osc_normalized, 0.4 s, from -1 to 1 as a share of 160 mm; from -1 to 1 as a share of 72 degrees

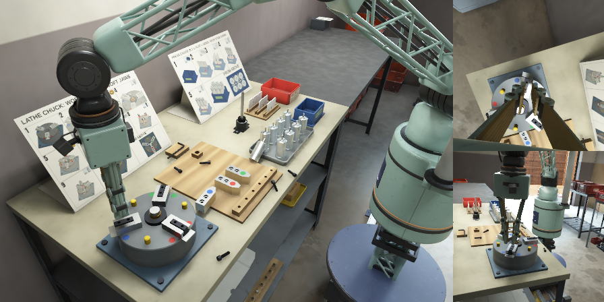R 607 821 148, 1 0 -100, 91 -41 0, 16. Base. Camera 94 1133 701, 45 -67 -58, -83 -56 1

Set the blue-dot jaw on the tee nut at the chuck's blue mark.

[-0.213, -0.617, 0.035, -0.002, 0.001, 0.175, 0.52, 0.000, 0.000, 0.000]
